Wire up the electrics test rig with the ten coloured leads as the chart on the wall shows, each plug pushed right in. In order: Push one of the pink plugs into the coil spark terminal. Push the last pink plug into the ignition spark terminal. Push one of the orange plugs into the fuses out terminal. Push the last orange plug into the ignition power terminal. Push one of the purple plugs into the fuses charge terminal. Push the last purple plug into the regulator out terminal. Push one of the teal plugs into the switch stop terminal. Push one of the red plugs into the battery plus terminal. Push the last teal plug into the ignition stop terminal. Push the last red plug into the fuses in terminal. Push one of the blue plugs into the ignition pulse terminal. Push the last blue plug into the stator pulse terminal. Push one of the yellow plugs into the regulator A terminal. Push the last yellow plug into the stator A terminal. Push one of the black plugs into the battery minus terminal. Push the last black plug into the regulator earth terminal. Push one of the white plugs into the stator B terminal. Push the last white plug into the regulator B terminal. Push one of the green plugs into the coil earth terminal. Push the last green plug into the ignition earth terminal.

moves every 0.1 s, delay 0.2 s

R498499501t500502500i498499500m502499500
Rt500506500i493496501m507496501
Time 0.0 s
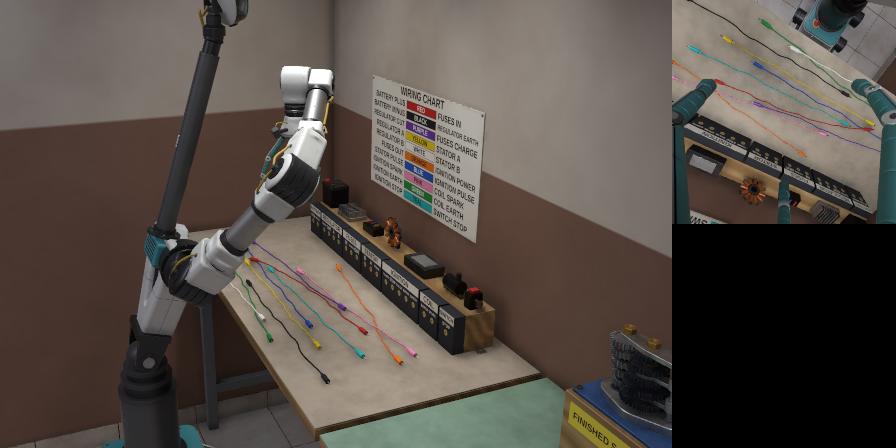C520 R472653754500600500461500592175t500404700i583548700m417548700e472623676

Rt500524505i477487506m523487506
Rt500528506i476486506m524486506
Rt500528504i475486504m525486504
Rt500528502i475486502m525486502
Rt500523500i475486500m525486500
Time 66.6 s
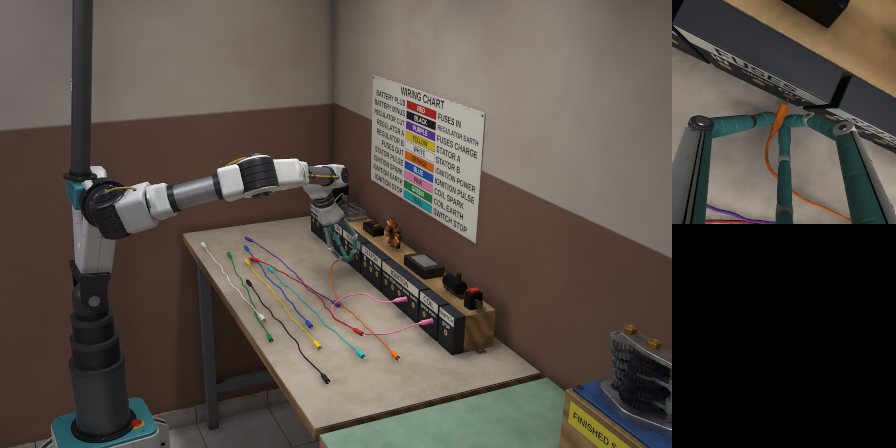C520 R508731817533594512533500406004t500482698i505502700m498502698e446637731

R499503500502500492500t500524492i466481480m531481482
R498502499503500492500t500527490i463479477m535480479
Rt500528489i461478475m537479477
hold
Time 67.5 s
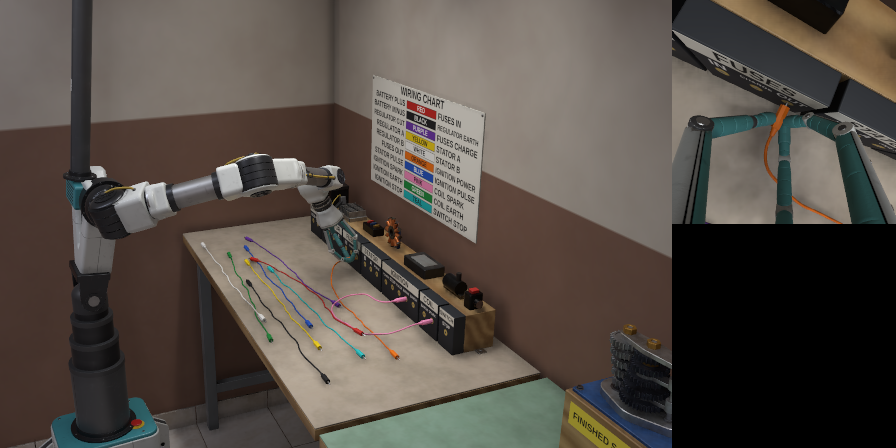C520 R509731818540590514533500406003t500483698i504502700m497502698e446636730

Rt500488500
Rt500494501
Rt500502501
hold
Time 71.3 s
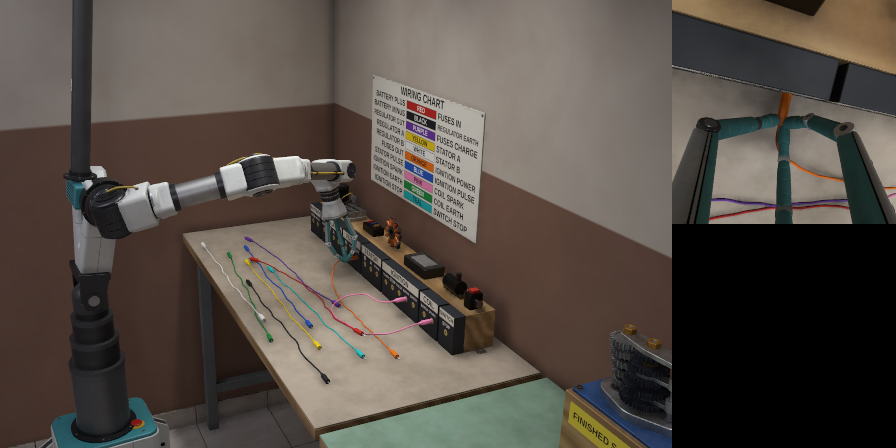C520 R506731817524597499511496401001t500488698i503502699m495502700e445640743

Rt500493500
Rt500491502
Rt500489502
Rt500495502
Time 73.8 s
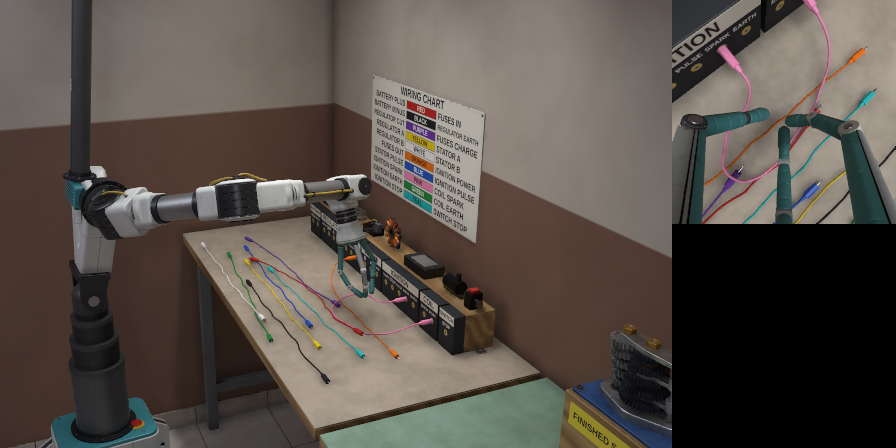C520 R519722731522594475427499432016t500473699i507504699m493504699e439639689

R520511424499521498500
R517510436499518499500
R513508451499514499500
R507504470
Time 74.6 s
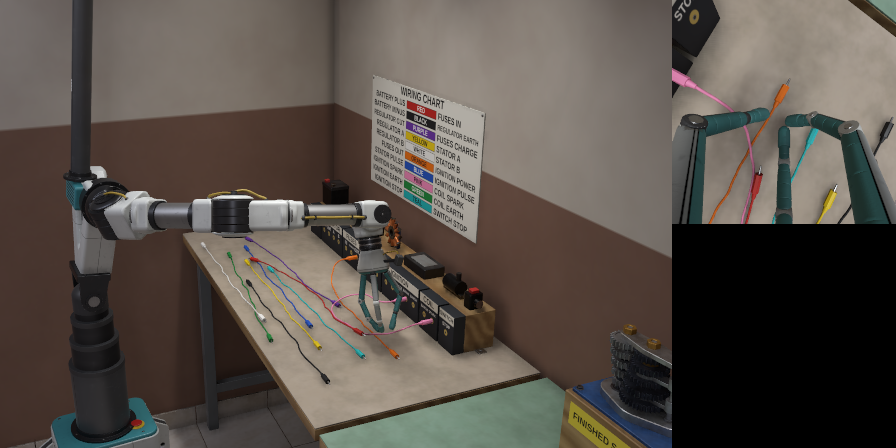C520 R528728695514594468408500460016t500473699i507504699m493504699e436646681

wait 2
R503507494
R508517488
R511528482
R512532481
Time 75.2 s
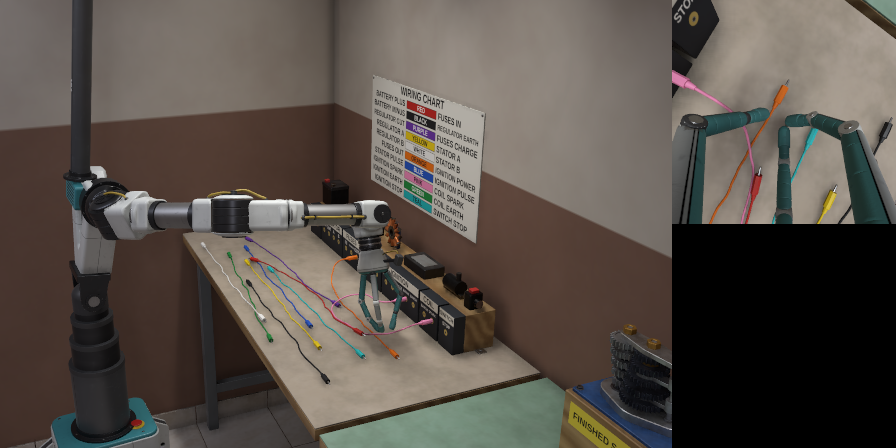C520 R528728695514593467408500460016t500473699i507504699m493504699e437646681

R508529485
R503524492
R500514498
R498507500
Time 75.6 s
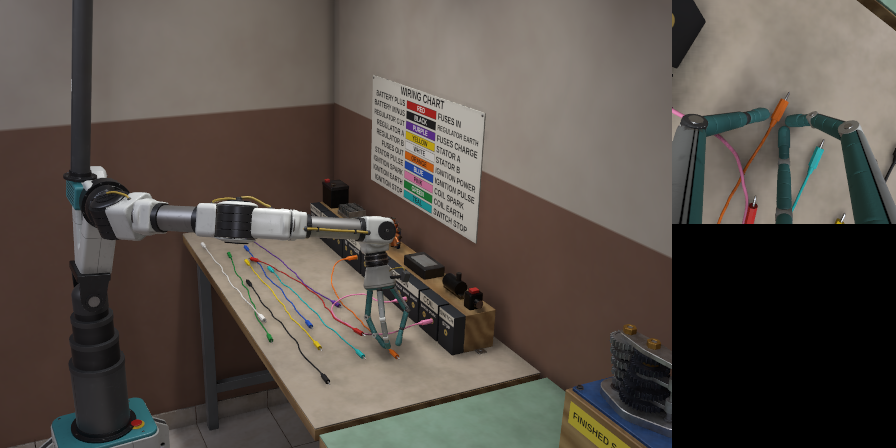C520 R532738689514593467408500460016t500473699i507504699m493504699e438651684

Rm498500501
Rm496500502
Rt500501500m496499502
Rm495498502
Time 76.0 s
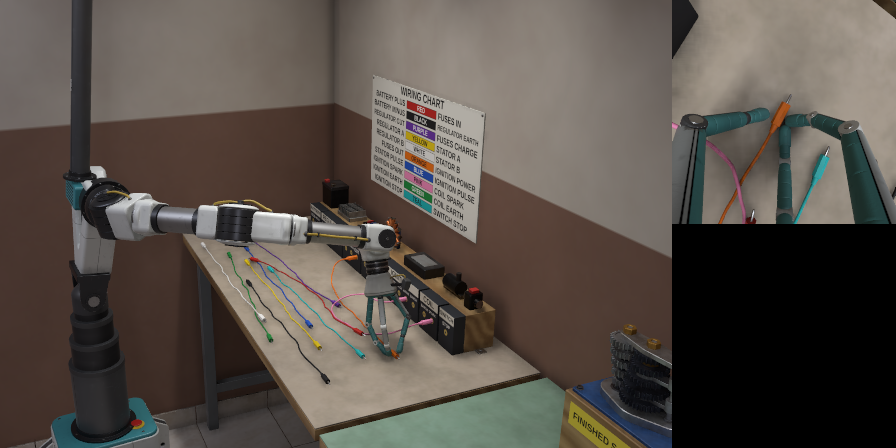C520 R533741688515593467408500460015t500473699i507504699m495504698e439653684

Rt500505500i496498500m501498501
hold
Rt500505500i496498500m502499501
Rt500505500i496498500m502498501
hold
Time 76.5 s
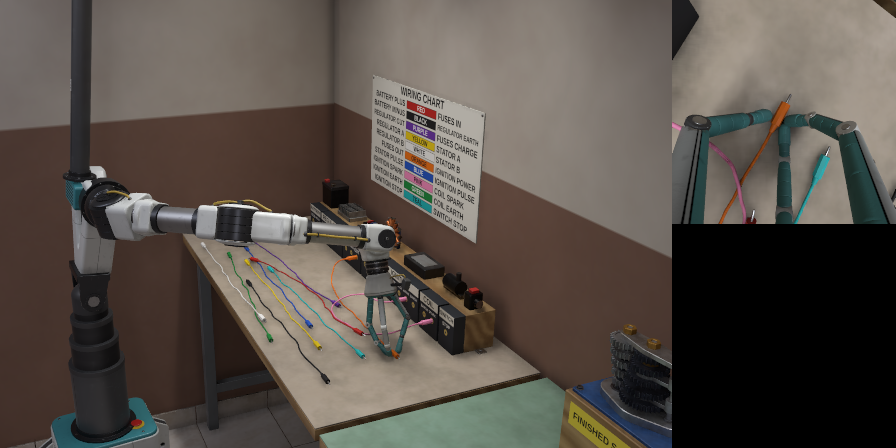C520 R533741688515593467408500460010t500477699i506503700m496503699e439653684

Rt500501500i496499498m500499500
Rt500510497i484492493m511493495
Rt500520493i473486486m523486488
R498495499t500526490i466482480m530482482
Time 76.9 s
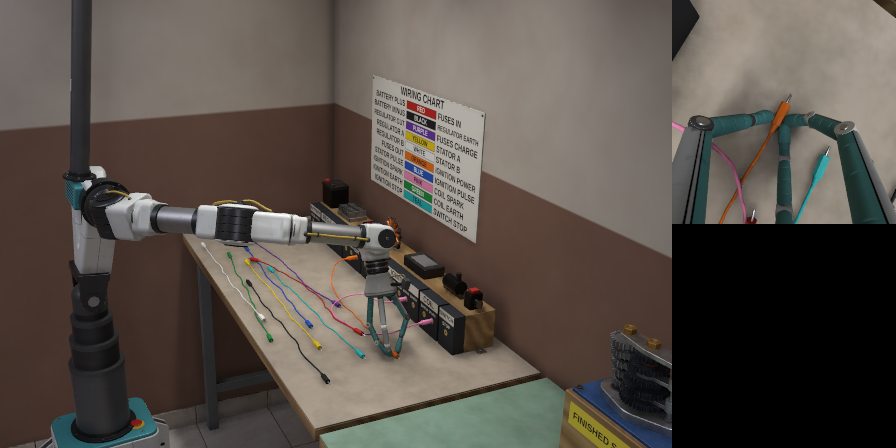C520 R533741688515593467408500460008t500479700i506503700m497502699e439653684

R498483500t500524491
R497471504500496500500i467482481
R494462512500488500500t500516495i475487487m522487489
R492464520500478500500m521487489
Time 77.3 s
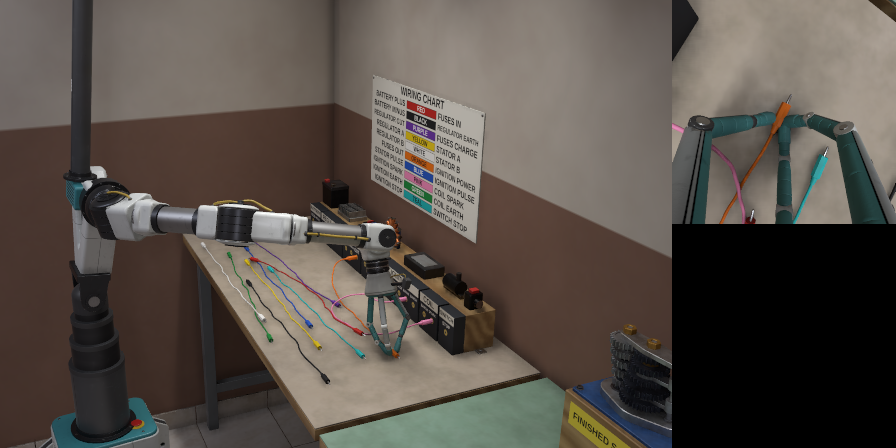C520 R533740688514593467408500460004t500482698i505502700m498502698e439652684

R490471526500470500500i476487487
R490479531500465500500t500516495
R490483533500463500500t500517494i474486486m523486488
R490485535500462500500t500520493i471484484m526485486
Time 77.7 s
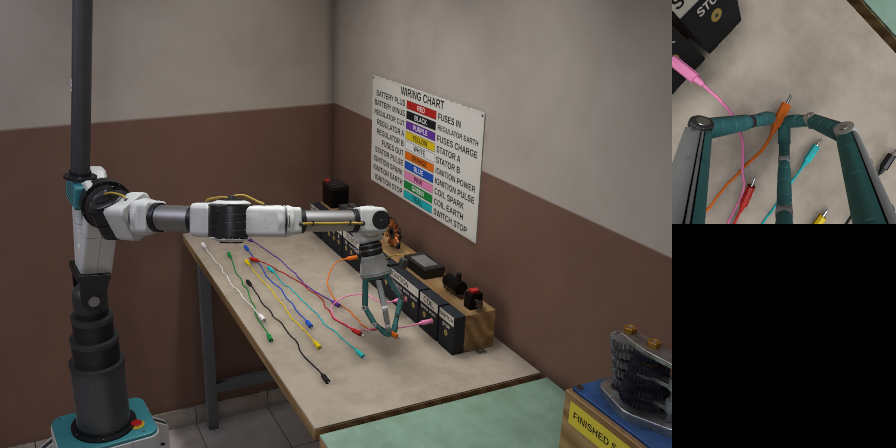C520 R532729694522593472421500439005t500482698i505502700m498502698e435648678

R490486536500462500500t500522492i468483482m529483484
R490487542500462500500t500523492i467482481m530482483
R489488549501462500500
R488491558501463500500
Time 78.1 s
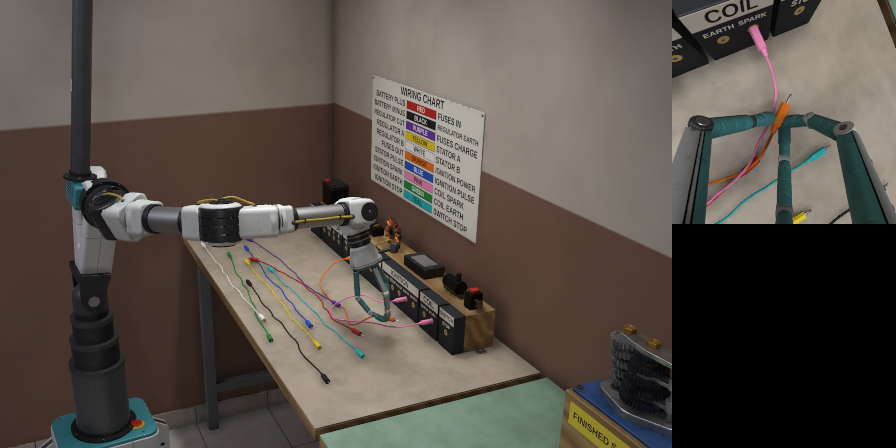C520 R530725706532593483452500412004t500482698i505502700m498502698e431647672

R486494566501466500500t500520493i470484483m526484485e508498510
R485497572500470500500t500517495i473486486m523486488e511496518
R485498575500473500500t500515495i476487487m521487489e514495523
R485500575500474500500e516497527
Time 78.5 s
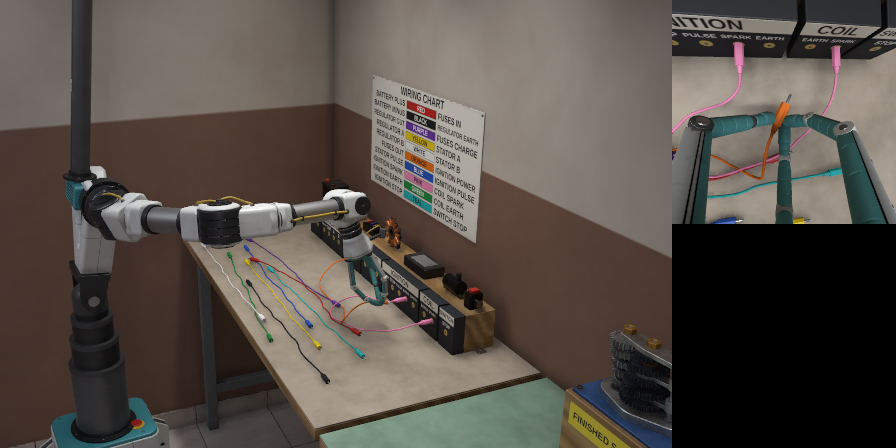C520 R527723726536593497491500400004t500482698i505502700m498502698e430647671

R485500575501475500500t500516495
R489503572501477500500
R495508565501480500500
R503515552500485500500
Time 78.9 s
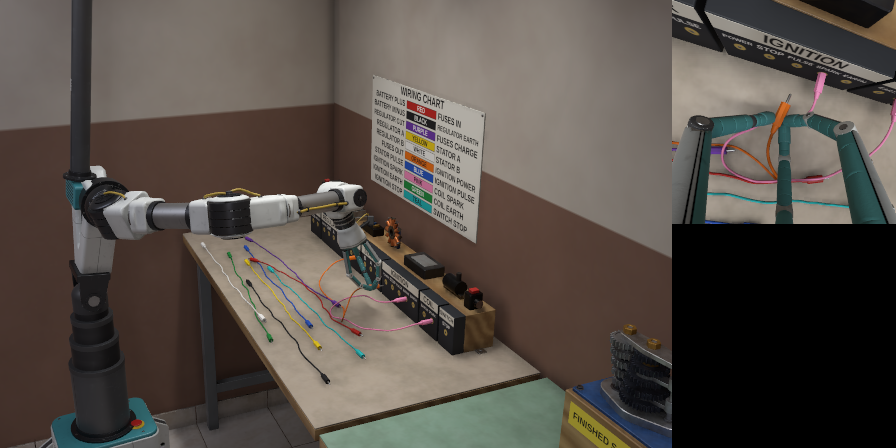C520 R522723750535593507520500402005t500482698i505501700m498502698e435645679

R511519535500491500500
R512517519
R508511508
hold
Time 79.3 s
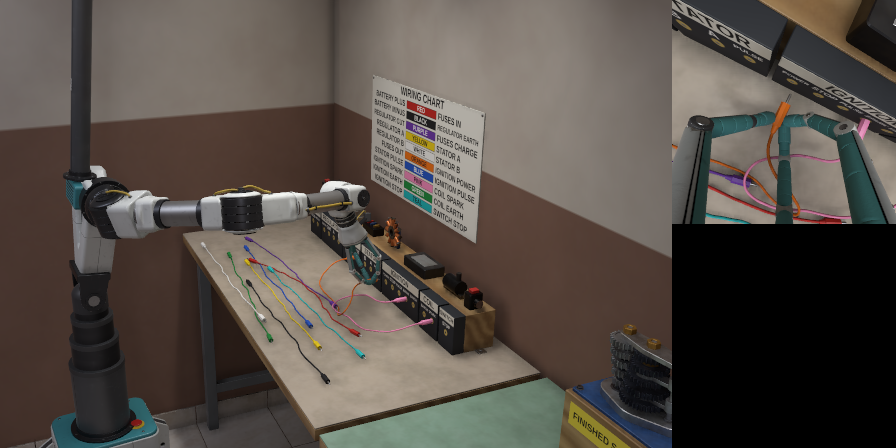C520 R524728767533594512535500406005t500482698i505501700m498502698e441647690

hold
hold
hold
hold
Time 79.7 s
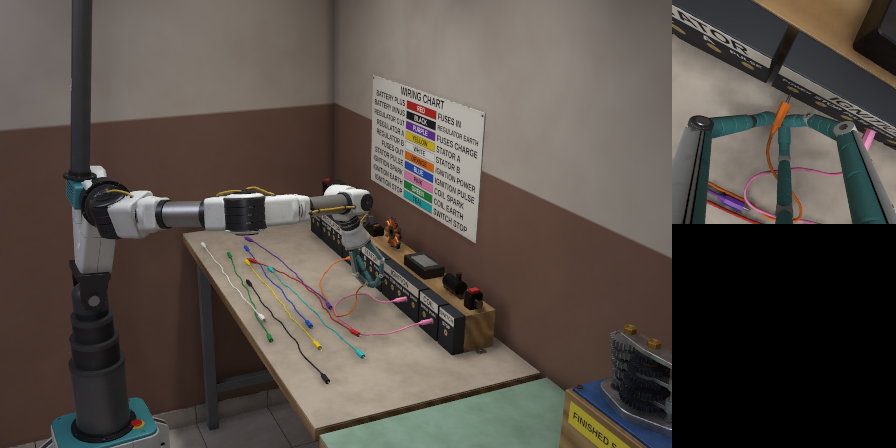C520 R526730768533593513536500407005t500482698i505501700m498502698e442648693

hold
hold
hold
R503498502
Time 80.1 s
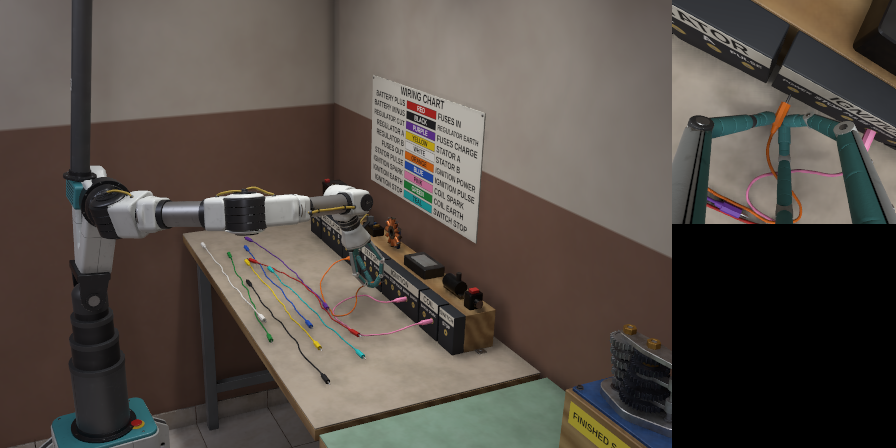C520 R526730768533593513536500407005t500482698i505501700m498502698e442648693

R508499504500500499500t500519494i472485485m524485487
R512499507m525485486
R513499507t500520493i471485484
R507500504501500495500
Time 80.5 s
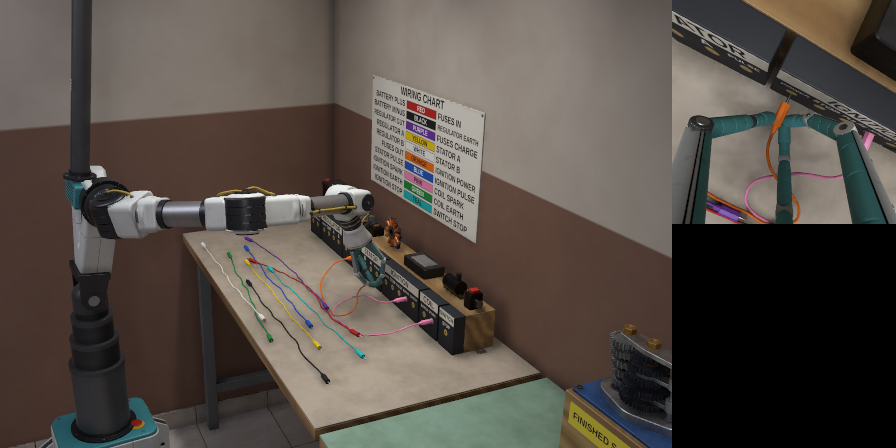C520 R527730769533593513536500407004t500482698i505501700m498502698e442648694

R501502500503500492500t500523492i468482482m530483483
R498503499503500492500t500525491i465480479m533481481
Rt500528489i462478476m536479477
hold
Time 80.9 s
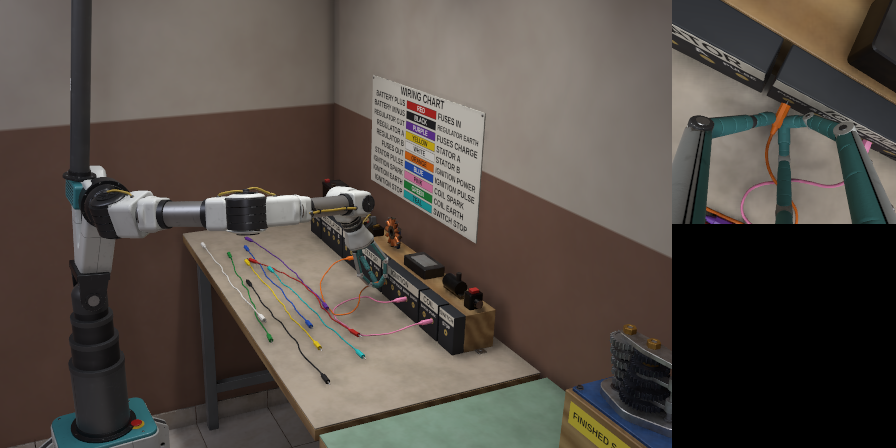C520 R529731770537592514536500407004t500482698i504502700m497502698e443649695

hold
hold
Rt500492500i503503500m495502501
Rt500489500
Rt500488500
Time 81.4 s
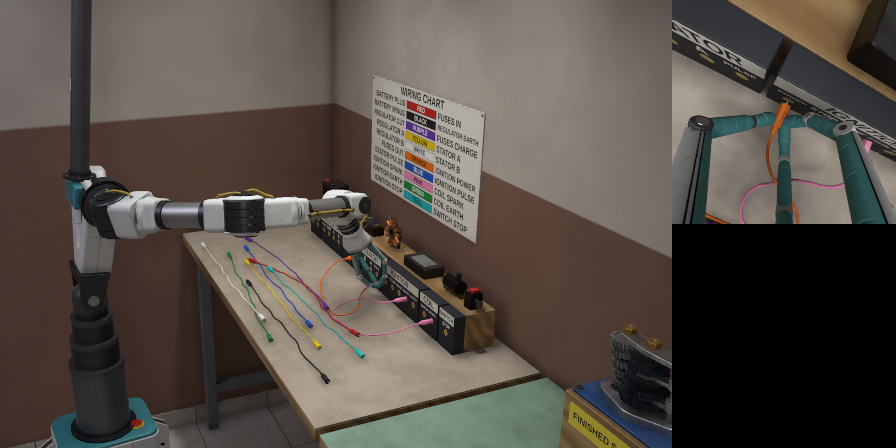C520 R529731770540590515536500407003t500483697i504502699m498502698e442649692

Rt500494501
R498498500t500502501i501500500
Rt500506501
Rt500505500
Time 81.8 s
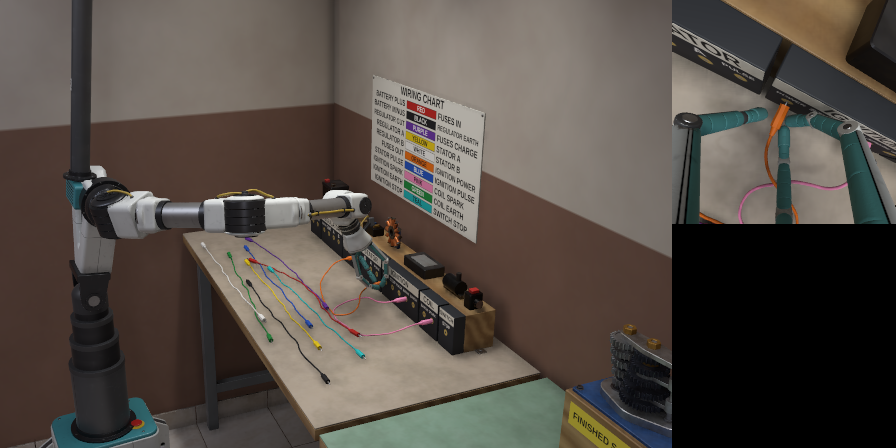C520 R530731770540590516536500407017t500470698i507504699m493504699e442649692

Rt500502500
Rt500499500
Rt500498501
Rt500498501
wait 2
R495498501497508505500t500505500i496498500m504498500
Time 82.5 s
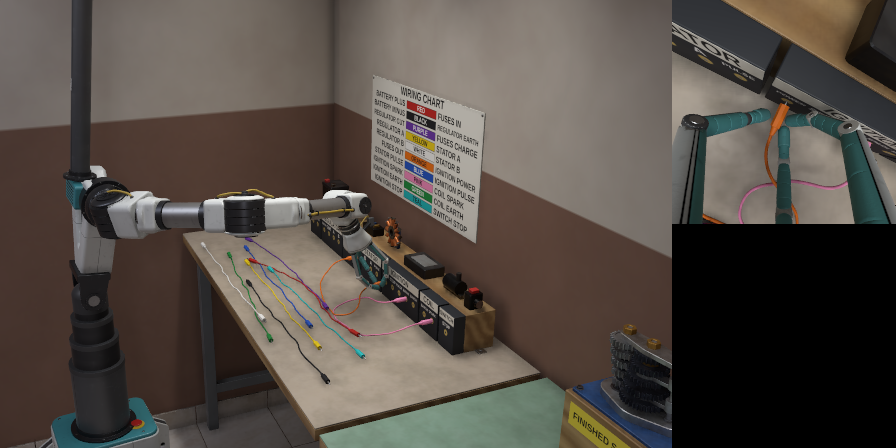C520 R530731770540590515536500407016t500474699i507504699m493504699e442649692

R491497501494515510500e508492528
R489496503493521515500t500505500i496498500m504498500e511492540
R489496503493521516500t500504500m503498500e511493543
R491497502495516512500t500505500i498499499e508500532
Rt500501500i497498499m502499499e505500520
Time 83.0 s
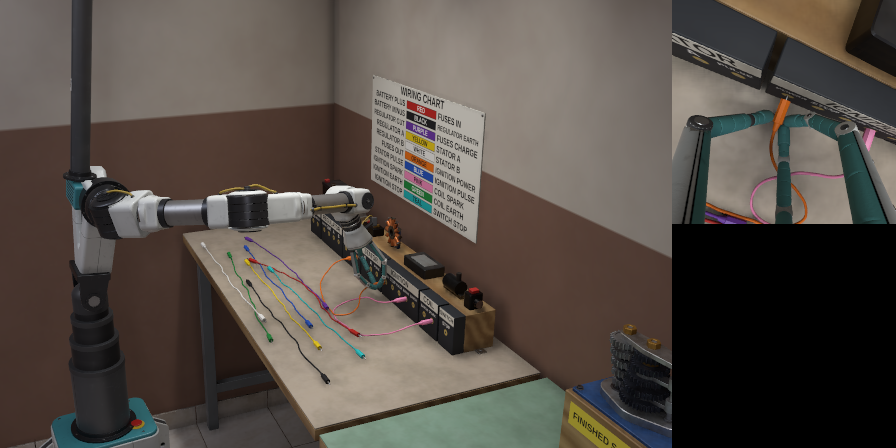C520 R528731769534594507524499403009t500479699i506503700m495503700e444647698

R497498500t500506498i489494496m510494496
Rt500508497i484492494m514492494
Rt500510497i483492493m515492493
Ri483493492m516492493
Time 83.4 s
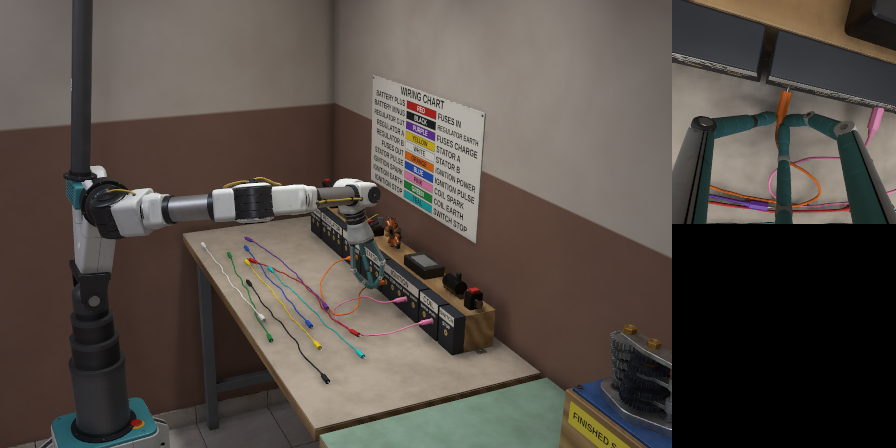C520 R525731769524597499511496401005t500483699i505501700m496501700e446646706

Rt500510497i482493492m517492493
Ri482492492m517492492
R499497500
R500496501t500510497i481492492m518492492
R503496502i481492491
R506497504t500511496m519491491
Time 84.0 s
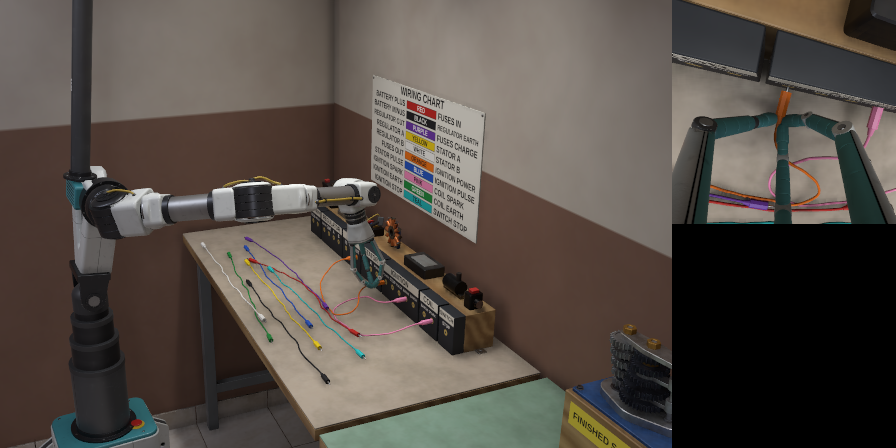C520 R525731769524597499511496401003t500485698i504500700m496500699e446646706

R510497505t500513496i479490490m521490490
R512497507t500514495i478489489m523489489
R514497507t500513496
R514497506m524487488
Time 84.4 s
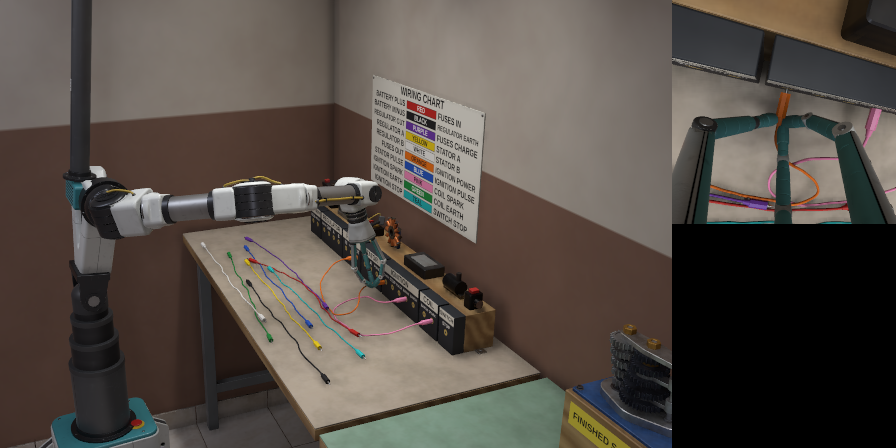C520 R526731769523597499511496401002t500486698i503501699m495501700e446646708

R507498502
R496499499
R495499498
hold
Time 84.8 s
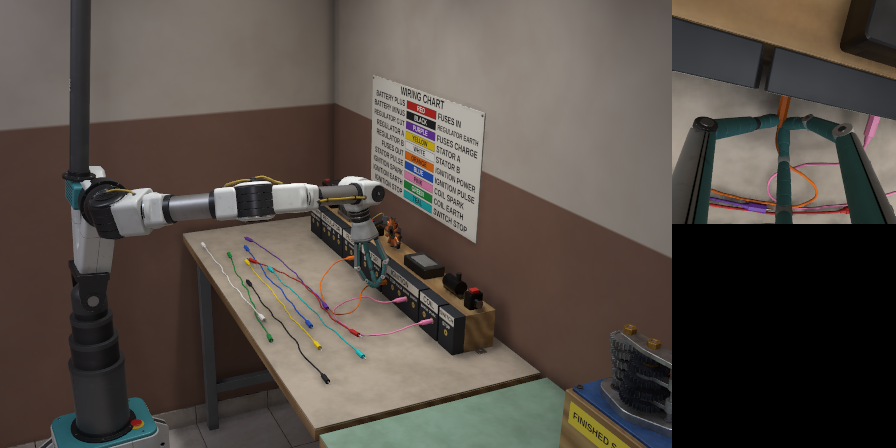C520 R528731770522597498511495401002t500488697i502502699m494503700e447647711

hold
Ri478488489
hold
hold
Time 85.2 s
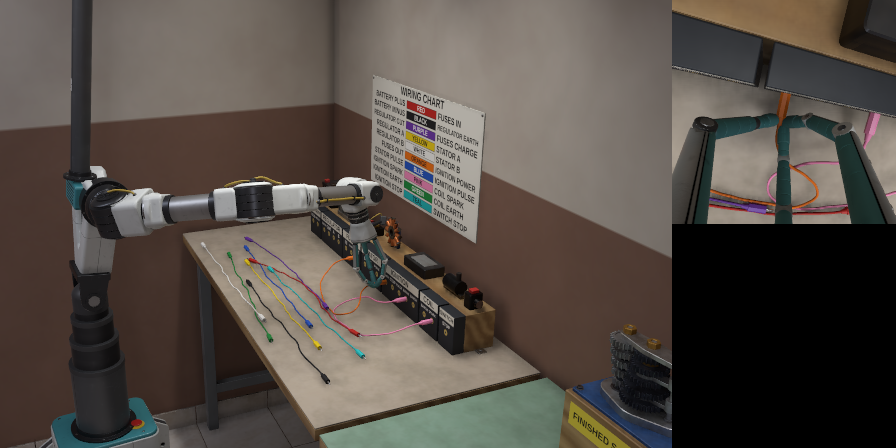C520 R527731769524597499511496401001t500486698i503501700m496502700e446646708

Rt500495500i504503500m497503500
Rt500496499
hold
Rt500495499
Rt500493501
